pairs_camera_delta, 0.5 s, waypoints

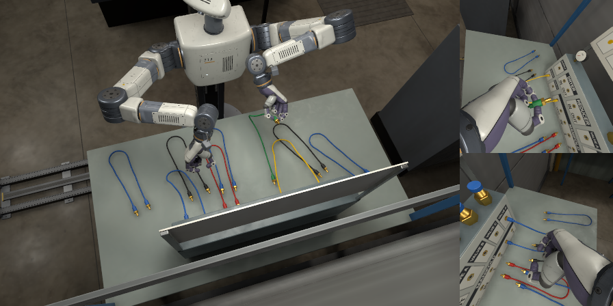R -92 61 1185, 40 66 64, -91 36 20, 15, tips 17 26 106, 17 68 108, 6 44 74, -10 40 66, -21 39 59. L 166 -116 1214, -12 98 13, -89 -5 -46, 3, tips 18 -33 106, 19 -57 109, 6 -46 63, -10 -43 55, -22 -42 50. Base. Camera 1350, 2 -39 -92

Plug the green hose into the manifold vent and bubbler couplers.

R: position x=+0 y=+1 z=+0 grip=+1 thumb thumb_x=+0 thumb_y=-1 thumb_z=+0 index index_x=+0 index_y=+0 index_z=+0 middle middle_x=+0 middle_y=+0 middle_z=+0 ring ring_x=+0 ring_y=+0 ring_z=+0 little little_x=+0 little_y=+0 little_z=+0 | L: position x=+58 y=+37 z=+107 rotation rx=+6.6 ry=-7.1 rz=+0.4 grip=-3 thumb thumb_x=+1 thumb_y=-13 thumb_z=-7 index index_x=+4 index_y=+19 index_z=-15 middle middle_x=+0 middle_y=+0 middle_z=-1 ring ring_x=+0 ring_y=+0 ring_z=+0 little little_x=+1 little_y=+0 little_z=+1 | base forward=+0 left=+0 turn_left=+0.0
